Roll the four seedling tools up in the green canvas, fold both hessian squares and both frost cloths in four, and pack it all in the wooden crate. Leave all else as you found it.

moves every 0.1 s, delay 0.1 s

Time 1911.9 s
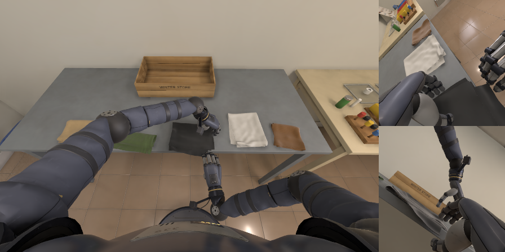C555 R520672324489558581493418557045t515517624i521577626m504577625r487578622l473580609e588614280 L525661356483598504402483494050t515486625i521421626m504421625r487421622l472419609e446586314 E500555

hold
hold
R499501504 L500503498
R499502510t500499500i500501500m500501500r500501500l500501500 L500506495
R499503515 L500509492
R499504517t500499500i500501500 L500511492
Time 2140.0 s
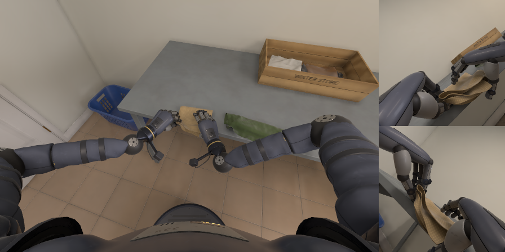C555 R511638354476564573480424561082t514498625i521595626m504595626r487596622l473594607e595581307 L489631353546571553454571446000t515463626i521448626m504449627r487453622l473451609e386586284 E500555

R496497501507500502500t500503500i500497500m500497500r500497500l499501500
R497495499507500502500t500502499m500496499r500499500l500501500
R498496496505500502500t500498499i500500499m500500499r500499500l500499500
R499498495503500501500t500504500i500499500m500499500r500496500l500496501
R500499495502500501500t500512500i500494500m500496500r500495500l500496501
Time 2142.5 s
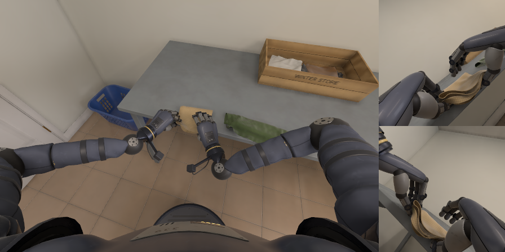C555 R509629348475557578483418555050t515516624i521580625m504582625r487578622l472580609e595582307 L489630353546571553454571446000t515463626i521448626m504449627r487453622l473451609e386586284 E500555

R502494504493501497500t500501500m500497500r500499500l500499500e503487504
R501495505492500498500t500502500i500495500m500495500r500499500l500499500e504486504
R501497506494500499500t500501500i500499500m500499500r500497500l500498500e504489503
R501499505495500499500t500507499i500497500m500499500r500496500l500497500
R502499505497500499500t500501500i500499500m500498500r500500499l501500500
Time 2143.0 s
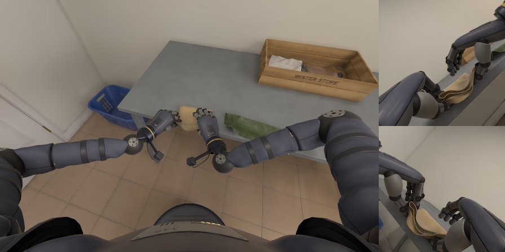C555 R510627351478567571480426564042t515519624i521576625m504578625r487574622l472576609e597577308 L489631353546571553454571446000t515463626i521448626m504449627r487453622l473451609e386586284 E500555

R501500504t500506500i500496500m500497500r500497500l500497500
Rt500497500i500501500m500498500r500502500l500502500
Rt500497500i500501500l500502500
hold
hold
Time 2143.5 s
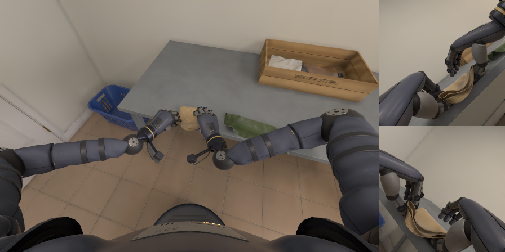C555 R510627352478568570480426565041t515519624i521575625m504576625r487576621l473578609e597576308 L489631353546571553454571446000t515463626i521448626m504449627r487453622l473451609e386586284 E500555

hold
R501500499499500500500i500501500r500498500l500498500
R501501499t500505500i500498500m500499500r500495500l500494500
R501501498t500503500m500497500r500497500l500498500
R501502497500500499500t500504500i500496500m500495500r500495500l500496500
R501502497t500504500i500496500m500495500r500497500l500497500
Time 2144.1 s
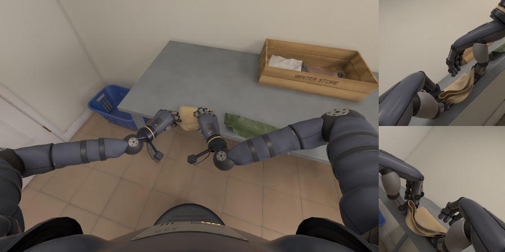C555 R511628351479568570480427565036t515522624i521573625m504572625r487571621l472574609e598576308 L489631353546571553454571446000t515463626i521448626m504449627r487453622l473451609e386586284 E500555

R501502498499500500500i500496500m500495500r500495500l500495500
R501502498t500503500i500496500m500495500l500496500
R501502497t500504500i500496500m500495500r500495500l500495500
R502502497i500496500m500495500
R502502497499500500500t500504500i500496500m500495500r500495500l500495500
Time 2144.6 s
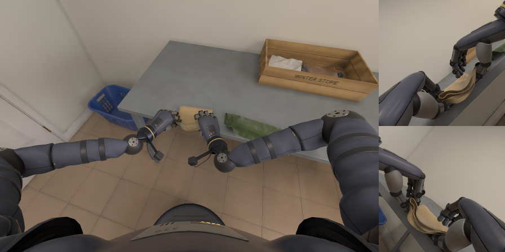C555 R511629350479569569480428566023t515527624i521566625m504564625r487564621l472566609e598577307 L489631353546571553454571446000t515463626i521448626m504449627r487453622l473451609e386586284 E500555

R501502498t500504500i500496500m500496500
R501502498t499504500i500496500m500495500r500495500l500495500
R501502498500500499500t499504500i500496500
R501501498t500504500i500496500m500495500r500496500l500496500
R501501498499500500500t500504500i500496500r500497500
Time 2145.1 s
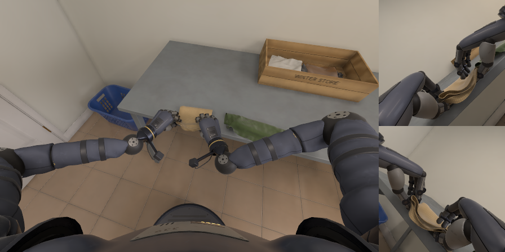C555 R512630348479570568479429567010t515533624i521560625m504557625r487558622l472560609e599577307 L489631353546571553454571446000t515463626i521448626m504449627r487453622l473451609e386586284 E500555

R501501498t500504500i500496500m500495500r500495500l500494500
Rt500505500i500495500m500495500r500495500l500494500
R501501499t500505500i500495500m500495500r500495500l501494500
Rt500505500i500495500m500494500r500495500l501494500
R500500500t500507499i500494499m500494499r500495500
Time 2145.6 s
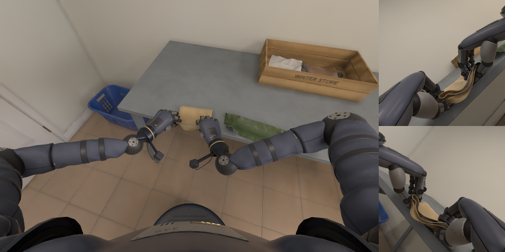C555 R512631348479571568479429567002t515536625i521555626m504552627r487551622l472551610e599578306 L489631353546571553454571446000t515463626i521448626m504449627r487453622l473451609e386586284 E500555

Rt500504499i500493499
Ri500492498m500496498
Rt501513496i499494498m500494497
Rt502522493i498491496m501493496
Rt502528490i498488495m501491496
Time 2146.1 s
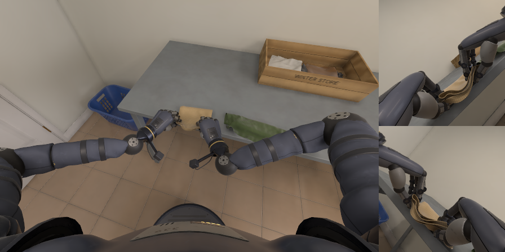C555 R512631348479570568479429567001t515536626i521553626m504551627r487547622l473549610e599578307 L489631353546571553454571446000t515463626i521448626m504449627r487453622l473451609e386586284 E500555

hold
Rm501491495
R500499500m501490495 L500499500500500501500
R501497500499500500500 L500496500
R501493500498501499500e501492503 L500493501499500501500
R501489501497502499500 L500490502498500502500
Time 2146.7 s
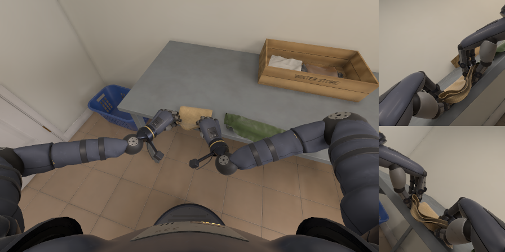C555 R512630348479571567479430568001t515537626i521554626m503551627r487547622l473549610e599576307 L489630353546571553454570446000t515463626i521448626m504449627r487453622l473451609e386584285 E500555

R501487501496501499500 L500487503497500503500
R501486501495501498500 L500485503496499503500
R501485500495501498500 L500484503496499504500e499476514
R502484502495500498500 L500484504496499504500e500474515
R502486502494500499500 L500486504496498504500
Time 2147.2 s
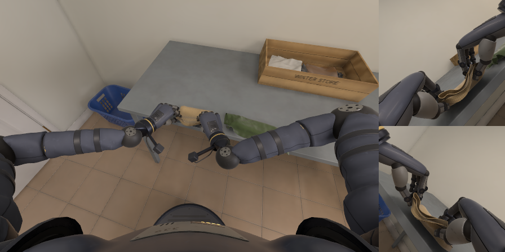C555 R513623348482576562479435573001t515537626i521554626m503551627r487547622l473549610e601571308 L489623354542576549451565442000t515463626i521448626m504448627r487453622l473451609e385576290 E500555

R502489501495500499500t502526490 L501489503496498503500
R502492501497500499500e502488502 L500492502497498502500
hold
hold
hold
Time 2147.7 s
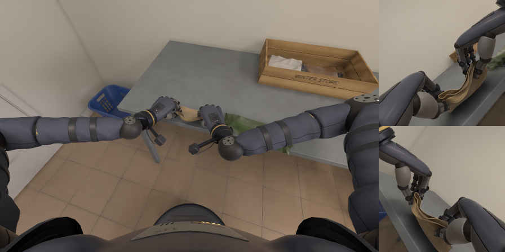C555 R513618349483581557478441578000t515537626i521554627m503551627r487547622l473549610e603565309 L489618355537581545450559437000t515463626i521448626m504448627r487453622l473451609e386568295 E500555

hold
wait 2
R501494501499499499500 L498493502499499501500
R501485503497499499500 L498485503498498502500
R501477505496499499500i499485494 L499477504498497503500
R501472507495498498500e507472500 L499471504497496503500
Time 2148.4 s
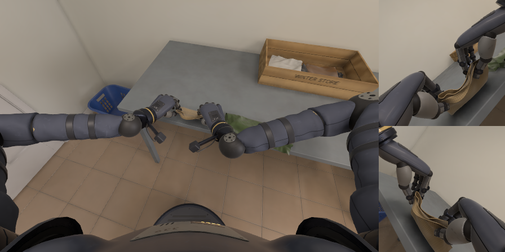C555 R513614349483582555477443579000t515537626i521554627m503551627r487547622l473549610e604562309 L489615356536582545450557435000t515463626i521448626m504448627r487453622l473451609e386565296 E500555

R501469509495497498500e506468499 L498468505496496503500
R501468510495497498500e506468498 L498468506495496504500
R501467511495498498500e506469496 L499467507495495504500e504479505
R502466512495498498500e505469495 L499466508496495503500e507463506
R502466513495497498500e503468494 L499466509496495503500
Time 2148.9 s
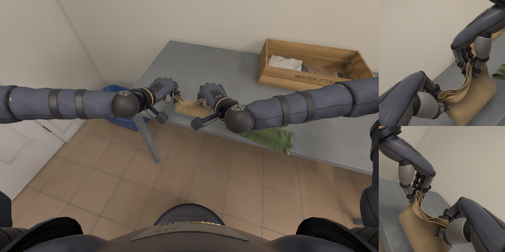C555 R513596354483588545470452583000t516537626i522554627m503551627r487547622l473549610e607542307 L489596358527588539452548426000t515463626i521448626m504448627r487453622l473451609e388544300 E500555

R502466515495497497500 L499464511496495504500
R503465517495497497500 L499465511495495503500
R503464518495497498500 L499464512495494503500
R502467518495497498500 L498467513496494503500
R503470518496498498500e496475494 L499470512497495502500e511472498
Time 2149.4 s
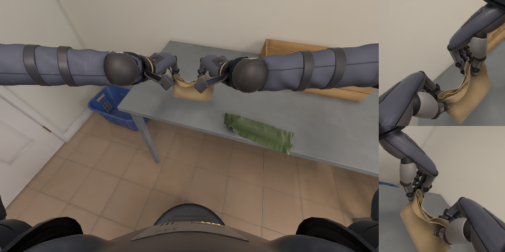C555 R513578362484592536463461585000t517538626i522554627m503551627r487547622l473549610e607528304 L488578364518592534457539418000t515463625i521448626m504448627r487453622l473451609e394526302 E500555

R503476514497498498500 L499476510497496502500
R503483510498499499500 L499483508498497502500
R503491507 L498490505499498501500
R502497503500500499500
Rt500525490
